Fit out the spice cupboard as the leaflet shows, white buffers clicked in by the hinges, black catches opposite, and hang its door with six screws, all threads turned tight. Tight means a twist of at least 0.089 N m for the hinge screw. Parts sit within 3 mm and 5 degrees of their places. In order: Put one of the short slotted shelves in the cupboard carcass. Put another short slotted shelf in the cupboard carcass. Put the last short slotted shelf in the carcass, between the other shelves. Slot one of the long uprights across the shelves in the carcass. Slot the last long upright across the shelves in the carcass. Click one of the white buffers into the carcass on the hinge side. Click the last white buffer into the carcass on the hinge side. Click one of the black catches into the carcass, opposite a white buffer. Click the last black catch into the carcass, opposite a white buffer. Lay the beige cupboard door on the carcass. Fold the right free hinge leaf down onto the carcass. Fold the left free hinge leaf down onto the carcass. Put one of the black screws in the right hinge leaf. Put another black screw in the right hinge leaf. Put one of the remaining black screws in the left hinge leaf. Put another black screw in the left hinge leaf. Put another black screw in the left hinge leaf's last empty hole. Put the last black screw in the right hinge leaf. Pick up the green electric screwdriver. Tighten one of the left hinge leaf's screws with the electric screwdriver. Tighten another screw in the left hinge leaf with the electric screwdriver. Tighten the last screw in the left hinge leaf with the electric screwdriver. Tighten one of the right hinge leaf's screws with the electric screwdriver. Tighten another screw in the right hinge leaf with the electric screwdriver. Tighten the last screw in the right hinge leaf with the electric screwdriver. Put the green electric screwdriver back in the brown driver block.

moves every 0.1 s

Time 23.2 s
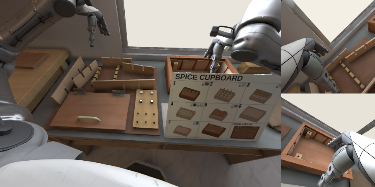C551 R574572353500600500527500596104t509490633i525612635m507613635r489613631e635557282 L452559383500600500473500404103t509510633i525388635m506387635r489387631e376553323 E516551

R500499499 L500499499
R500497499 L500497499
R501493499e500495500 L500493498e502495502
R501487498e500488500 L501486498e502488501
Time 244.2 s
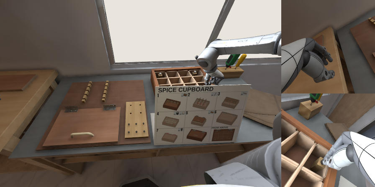C546 R609619385500600500599500510000t517544634i518555635m507548569r489546561e622526318 L341589325500600500531500405024t515470634i526430635m506430636r489456571e345568217 E487546

Rt503516493i502484493r500500501
Rt501504497i500496498m500499504r500499504
Rt498490500i495510500m500498508r500498509
Rt498485500i495516500m500500508r500498509
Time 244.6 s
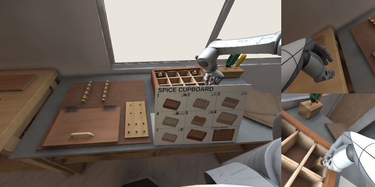C546 R609619385500600500599500510000t517541633i519559635m507547575r489544567e622526318 L341589325500600500531500405024t515470634i526430635m506430636r489456571e345568217 E487546

Ri499515501m500500507
Ri498509500m500500502r500500503
Ri499503500m500500502
Ri499501500
R500501499t500500501i499501500
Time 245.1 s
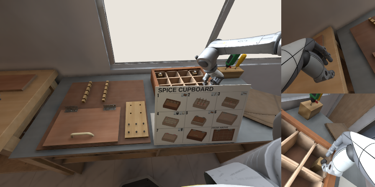C546 R609619385500600500599500510013t515530633i517571636m507547579r489544571e622526318 L341589325500600500531500405024t515470634i526430635m506430636r489456571e345568217 E487546

R500504499t500501501i499500500
R501507499
R501508500
R500507500
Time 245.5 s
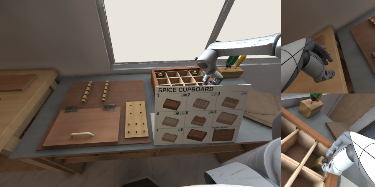C546 R609622386500600500599500510012t515531634i517571636m507547580r489544571e621527319 L341589325500600500531500405024t515470634i526430635m506430636r489456571e345568217 E487546

R500503499
hold
hold
hold
Rt501503500i500497500
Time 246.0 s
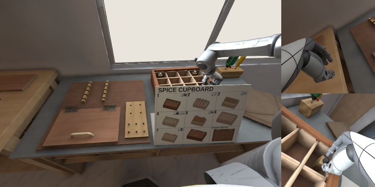C546 R609623386500600500599500510012t515531634i517571636m507547580r489544571e621528319 L341589325500600500531500405024t515470634i526430635m506430636r489456571e345568217 E487546

Rt501505500i500495500
Rt501505500
Rt501505500i501495500
Rt500499500i501495500
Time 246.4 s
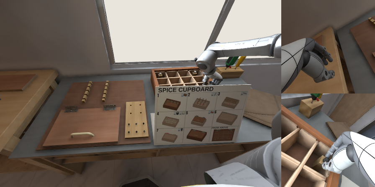C546 R609623386500600500599500510005t516535635i517566636m507547580r489544571e621528319 L341590325500600500531500405024t515470634i526430635m506430636r489456571e345568217 E487546

Ri501495500
Ri500494500
Rt501507498i500496498
Rt502512497i501492496m500500498r500500497
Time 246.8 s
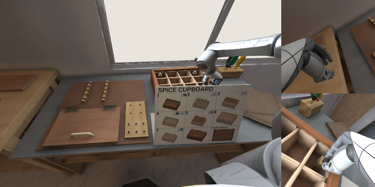C546 R609623386500600500599500510005t516534634i517563636m507547580r489544571e621528319 L341589325500600500531500405024t515470634i526430635m506430636r489456571e345568217 E487546

Rt503515496i502489495m500500496
Rt501513497i502488496r500500497
Rt501512497m500500497r500500497
Rt501512497m500500497r500500497
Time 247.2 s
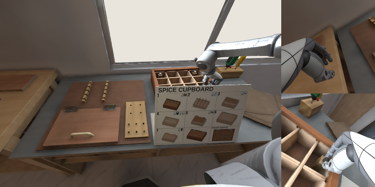C546 R609623386500600500599500510003t516536634i517563636m507548575r489544567e621528319 L341590325500600500531500405024t515470634i526430635m506430636r489456571e345568217 E487546

R501498500t501512497m500500497r500500497
Rt501512496m500500497r500500497
R500497499t501512496m500500497r500501497
R500496499t501513496m500500497r500501497
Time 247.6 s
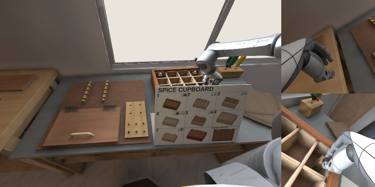C546 R609622385500600500599500510004t516536634i517563636m507548572r489544563e621527319 L341589325500600500531500405024t515470634i526430635m506430636r489456571e345568217 E487546

Rt501513497m500500497r500501497
Rt501513497m500500497r500501498
Rt501513496m500501497
Rt501513496r500502499
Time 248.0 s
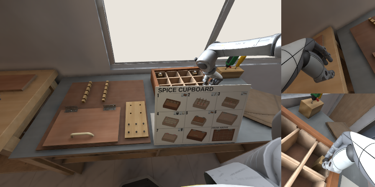C546 R609622385500600500599500510004t516536635i517562636m507549568r489546561e621527318 L341589325500600500531500405024t515470634i526430635m506430636r489456571e345568217 E487546

Rt500507498i501493498m500500499r500501500
Rt500501500i500499500m500499501r500499500
Rt500499500i500501500
hold
Rt500499500i500501500m500500501
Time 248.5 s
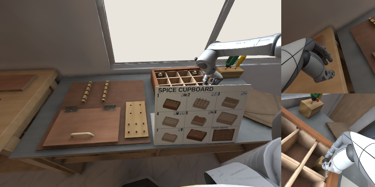C546 R609622386500600500599500510006t516534635i517564636m507548569r489545561e621527319 L341589325500600500531500405024t515470634i526430635m506430636r489456571e345568217 E487546

Ri500501500
Rt499496500i499505500
Rt499495499i499507499m500500502r500499505
Rt499497499m500497505r500499506
Rm500499507r500498507
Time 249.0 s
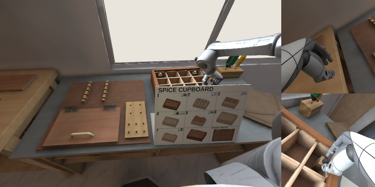C546 R609622386500600500599500510013t515529634i517570635m507547571r489544565e621527319 L341590325500600500531500405024t515470634i526430635m506430636r489456571e345568217 E487546

Ri500501500m500500505r500499506
Rm500501505r500500504
R500494499m500500502
R501482499t500501500m499500502r500500501
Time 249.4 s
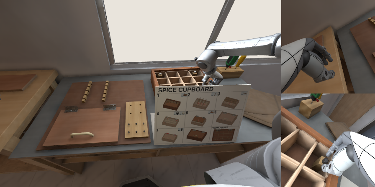C546 R609621386500600500599500510014t515529634i517572635m507547578r489543570e621527318 L341590325500600500531500405024t515470634i526430635m506430636r489456571e345568217 E487546

R501472499m499500502r500500501
R500470499
R500478499
R500489499
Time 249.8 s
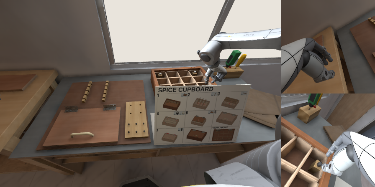C546 R609611386500600500599500510013t515530634i517572635m506546580r489543571e623523315 L341589325500600500531500405024t515470634i526430635m506430636r489456571e345568217 E487546

hold
hold
R501499499
Rt500499500i499501501m500501501
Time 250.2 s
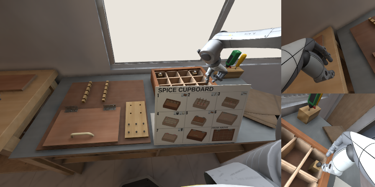C546 R609610386500600500599500510013t515530634i517572635m506546580r489543571e623523315 L341590325500600500531500405024t515470634i526430635m506430636r489456571e345568217 E487546

Rt498491502i500510503m500501508r500499504
Rt496478502i503524502m499512533r499499522
Rt495467500i503530500m498542551r498525551
Rt495469497i506529497m498556543r498554555
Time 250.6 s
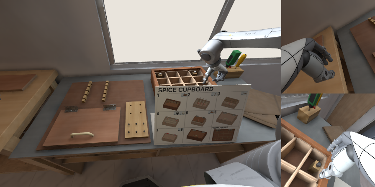C546 R609610386500600500599500510065t511504636i519600638m505570625r488552611e623523315 L341590325500600500531500405024t515470634i526430635m506430636r489456571e345568217 E487546

Ri506517497m501551522r500566535
Ri505508498m502529504r501540510
Rm502513500r501521498
Rr501510498
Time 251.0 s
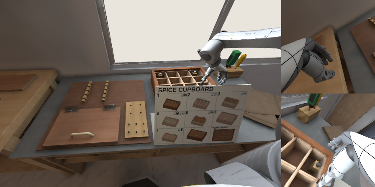C546 R609610386500600500599500510104t509490633i525612635m506611636r488608632e623523315 L341589325500600500531500405024t515470634i526430635m506430636r489456571e345568217 E487546

R494499498500499500500t501505501i500497501m500496500r500501499
R482499497500496500500t501508501i500494501m500491500r500493500
R467499495500493500500t502511501i500491501m500489500r500489500
R454499494500490500500t502510500i500490500m500489500r500489500e485496514
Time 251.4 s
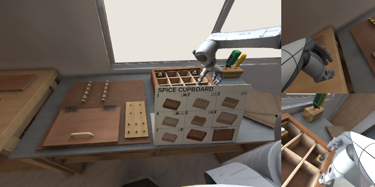C546 R599610384500600500599500517087t510500634i525604636m506602635r489602632e622522317 L341589325500600500531500405024t515470634i526430635m506430636r489456571e345568217 E487546

R446499493500488500500t502509500i500491499m500489500r500490500e480495518
R443499492500488500500t501509500i500491499m500489500r500489500
R443499492500488500500t502509500i500491500m500489500r500489500
R443499492500488501500t502509500i500490500m500489500r500489500
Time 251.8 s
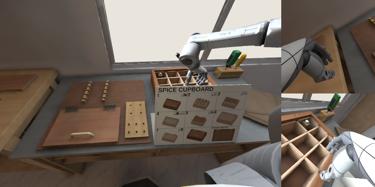C546 R576610381501600501594499534062t512512634i525592636m506588636r489588632e614521324 L341590325500600500531500405024t515470634i526430635m506430636r489456571e345568217 E487546

R443499492500487501500t501509500i500490500m500489500r500489500
R443499492499487501500t502509500i500489500m500490500r500493500
R443500491499488500500t502509500i500489500m500495500r500495500e466499522
R444500489500488500500t500503500i500495500m500496500r500496500e463498521
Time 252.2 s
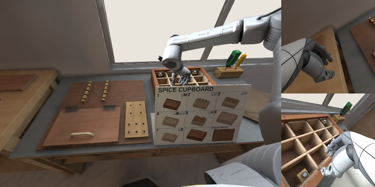C546 R552610378501600500587499550039t514522634i525578636m506577636r489579632e601520332 L341589325500600500531500405024t515470634i526430635m506430636r489456571e345567217 E487546

R445499488500487500500t501503500i500496500
R444499487500487501500
R445499485500487501500t501512498i500492499m500496499
R445499484500487501500t500502500i500499500m500500499
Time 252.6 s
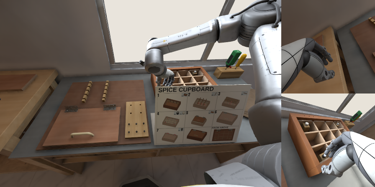C546 R529609373501600501576499565029t515529634i525573635m506574635r489576632e586520340 L341589325500600500531500405024t515470634i526430635m506430636r489456571e346567217 E487546

R446499482500488501500m500501500
R447500480500488501500
R448499479500487501500
R449499477500487500500e455500507
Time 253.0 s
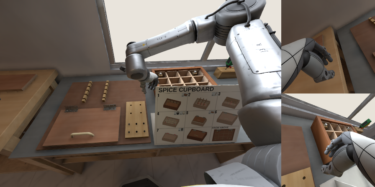C546 R506609365500600501563499578034t514526634i525575636m506576635r489576632e569521344 L341589325500600500531500405024t515470634i526430635m506430636r489456571e346567217 E487546

R449499475500487500500e454499505
R449499473500487501500
R450500472499487501500
R452500471499487501500
